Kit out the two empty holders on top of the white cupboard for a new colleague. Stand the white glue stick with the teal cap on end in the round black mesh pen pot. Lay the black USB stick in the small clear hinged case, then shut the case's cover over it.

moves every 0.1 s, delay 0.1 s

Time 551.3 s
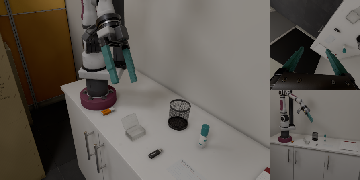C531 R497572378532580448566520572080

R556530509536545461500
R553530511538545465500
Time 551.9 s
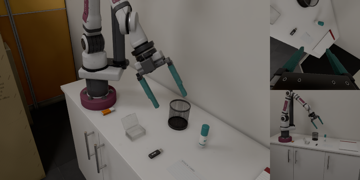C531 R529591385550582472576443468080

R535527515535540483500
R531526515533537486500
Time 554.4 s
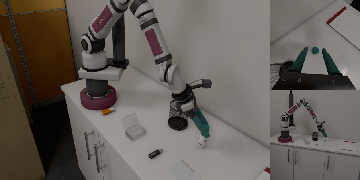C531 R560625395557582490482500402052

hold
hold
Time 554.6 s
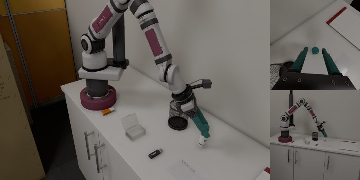C531 R560626395557582490482500402042

hold
hold
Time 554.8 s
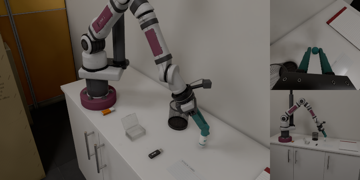C531 R560626395557582490482500402024

R500498500
R500491500500500500493
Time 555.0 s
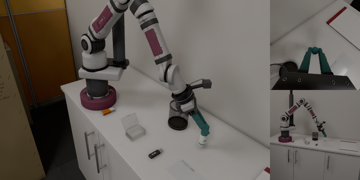C531 R560625395557582490482500402023

R500481500500500500504
R501469500
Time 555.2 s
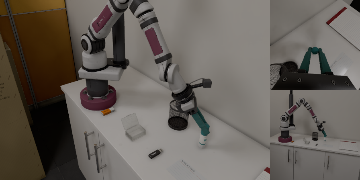C531 R560623395557582490482500402023

R501459500
R499453504
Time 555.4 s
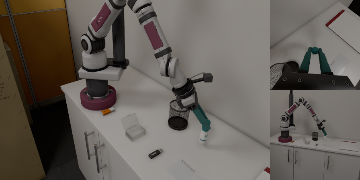C531 R560616394557582490482500402023

R495452509500499500500
R490460522500497500500
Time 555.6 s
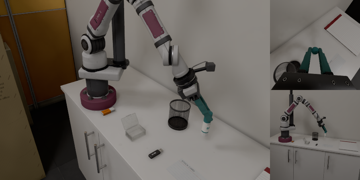C531 R560606395557582489482500402023

R484470534500495500500
R480485543501493500500
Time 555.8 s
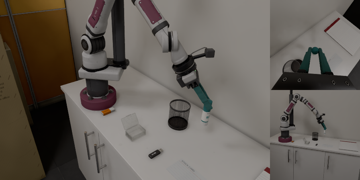C531 R557598400557582490484499401023

R479497547501492500500
R479503546501493500500
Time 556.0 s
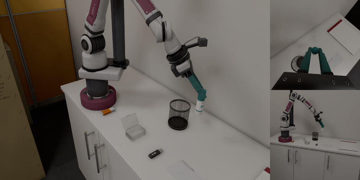C531 R553595409558581493489499401023

R481505542501493501500
R485505532501494501500
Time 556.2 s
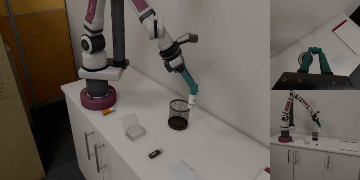C531 R549596418558581495493499400023

R489504523501496501500
R494503513
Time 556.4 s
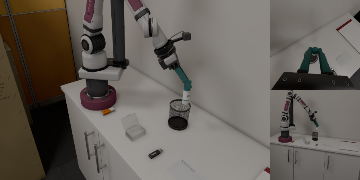C531 R546597424558581498497499400023

hold
hold
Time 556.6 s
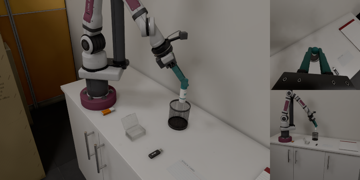C531 R545597426558582498498500400023

R500500500
R500501500
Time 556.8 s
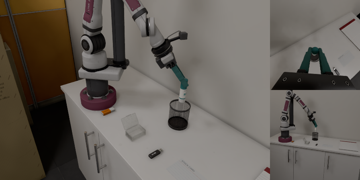C531 R545597426558582499498500400023

R500507500
R500514499
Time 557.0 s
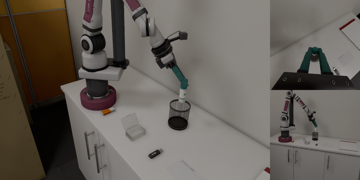C531 R545598426558582499498500400023

R500520499
R499525499
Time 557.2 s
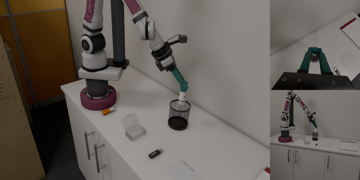C531 R545602426558582499498500400023

R499528499
R499529499
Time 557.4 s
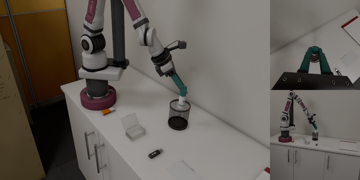C531 R545608426558582499498500400023

R499529499
R500528499
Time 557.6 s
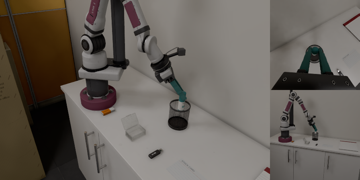C531 R545614426558582499498500400023

R499525499
R499521500
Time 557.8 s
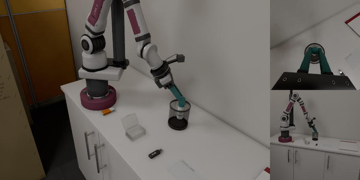C531 R545619426558582499498500400023

R500516500
R500512500
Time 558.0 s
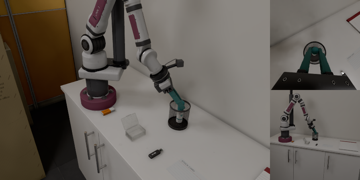C531 R545623426558582499498500400023

hold
hold
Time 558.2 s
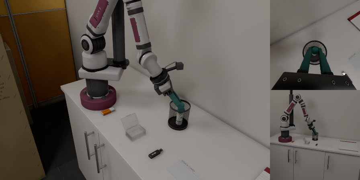C531 R544624426558581499498500400023

hold
R500501500500500500510
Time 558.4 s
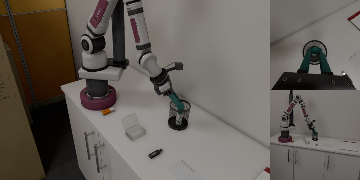C531 R544624426558582499498500400023

R500501500500500500508
hold
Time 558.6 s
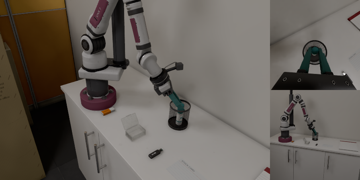C531 R544625426558582499498500400029

hold
R500498500
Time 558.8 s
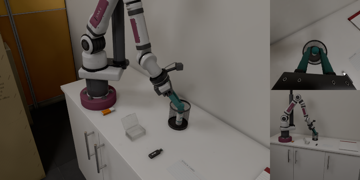C531 R544625426558582499498500400031

R500491500
R499483500
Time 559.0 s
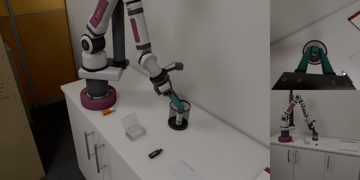C531 R544623426558582499498500400031

R498475499
R497471498500499500500
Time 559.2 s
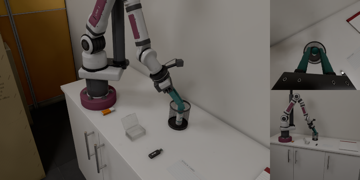C531 R544618426558582499498500400031

R494473492500495500500
R490480486500491500500
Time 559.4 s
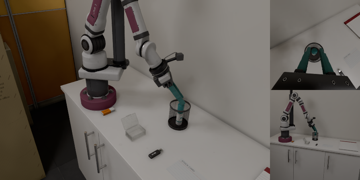C531 R543612424558581500501500400031

R485489478500486501500
R482495473500482501500
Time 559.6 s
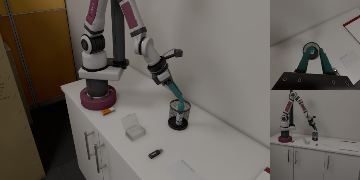C531 R540610420558582505510500400031

R479501469500480501500
R477506466499480501500
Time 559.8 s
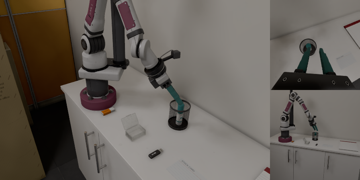C531 R536609414556582514523500403031

R475513463499480501500
R473520461499481501500
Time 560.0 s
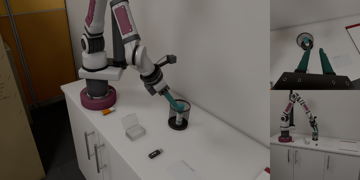C531 R531612406553582521537500407031

R473527461499484501500
R475531462499486501500
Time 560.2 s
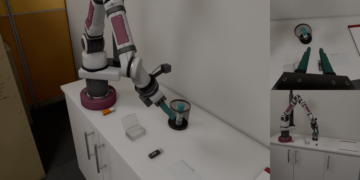C531 R525617398550582528548501412031

R479535467499488501500
R484536473499490500500
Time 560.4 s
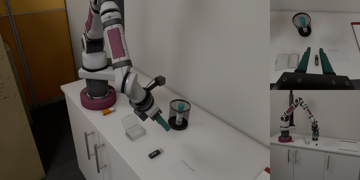C531 R521623391547582532555501417031

R491532484498494500500
R498526494498497500500
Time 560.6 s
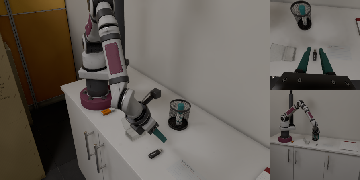C531 R518630387545582534560501420031

R501516499
hold
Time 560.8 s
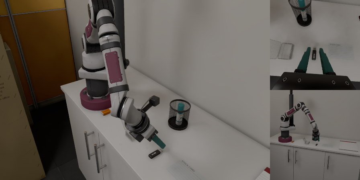C531 R519634387545583534560500420031

hold
hold
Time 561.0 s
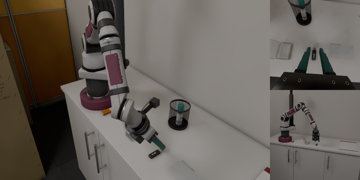C531 R519634387545583534560500420031

R503506502
R505512504
R506515505
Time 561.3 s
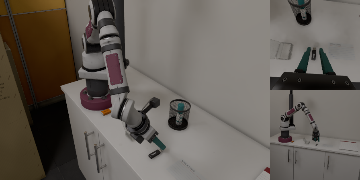C531 R519636387545583534560500420031

R506516506
R505514505
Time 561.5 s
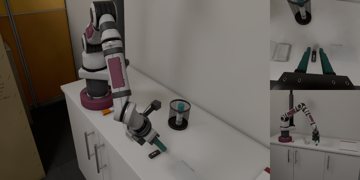C531 R520639388545583534560500420031

R504511504
R502506502
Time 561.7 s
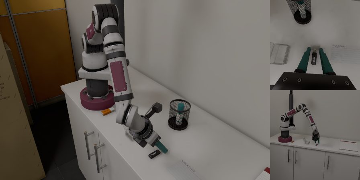C531 R521642389545583534560500420031

hold
hold
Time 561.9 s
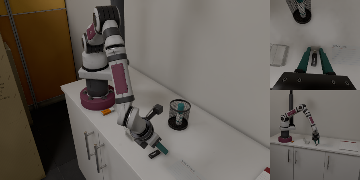C531 R522643390545583534560500420031

hold
R500500500500501500477
hold
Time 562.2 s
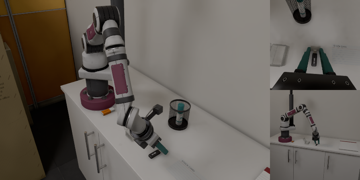C531 R522643390545583533560500420031

hold
hold
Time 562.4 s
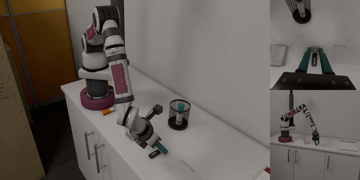C531 R522643390545583533560500420014

hold
R500500500500500500496
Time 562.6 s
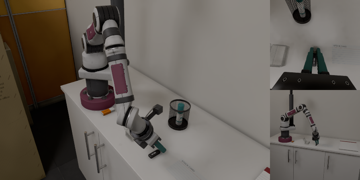C531 R522643390545583533560500420011

R500494500
R500485500501500500500
R496476506502500499500
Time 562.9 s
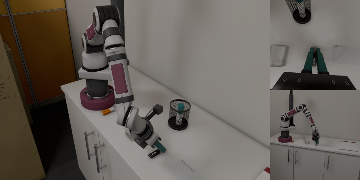C531 R522641390545583533560500420010

R489471516503499497500
R481475526504499495500
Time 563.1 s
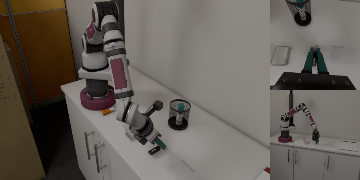C531 R521636391546582534559500420010

R474486536505500494500
R471495540505500494500
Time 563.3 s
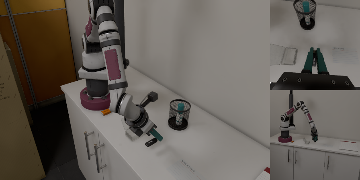C531 R516631397549579536559499420010

R472499539505499494500
R477502532505499496500
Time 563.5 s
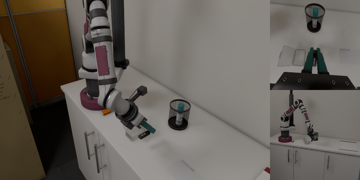C531 R510630405553576538559499419010

R483506523504499497500
R490507514
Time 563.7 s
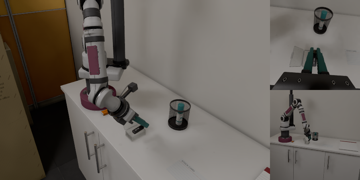C531 R506631411555573540559500419010

R496504507
R499501502
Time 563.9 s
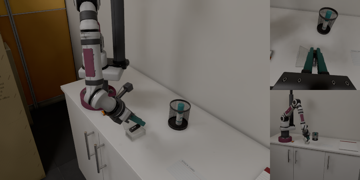C531 R504632413556572541560500420010

hold
hold
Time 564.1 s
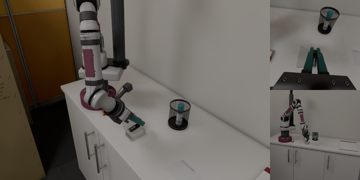C531 R504632413556572542560500420010

R500505500
R499510500500499500500
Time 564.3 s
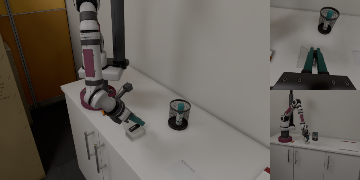C531 R504633413556572542560500420010

R499513500
R499513499
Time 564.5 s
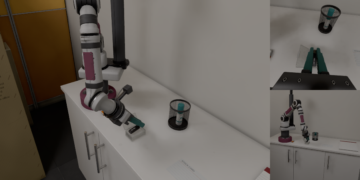C531 R504635413555572542561500420010

R499511499
R499509500
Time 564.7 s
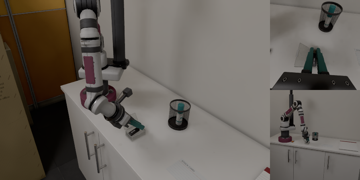C531 R504638413555572542561500420010

R500505500
hold
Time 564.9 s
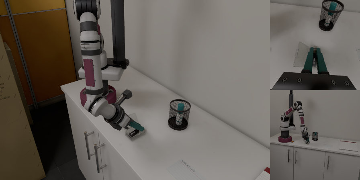C531 R503639413555572542561500420011

R500501500
hold
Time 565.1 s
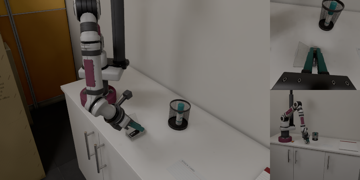C531 R504639413555572542560500420011

R500500500500500500510
R500500500500500500504
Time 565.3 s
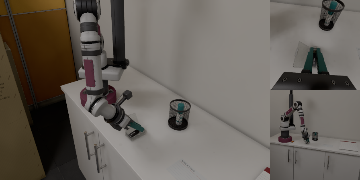C531 R503639413555572542561500420010

hold
hold
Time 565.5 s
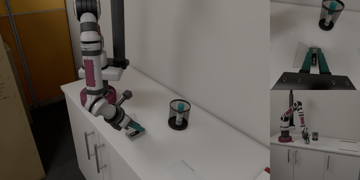C531 R503639413555572542561500420015

R500498500
R499490499498500499500
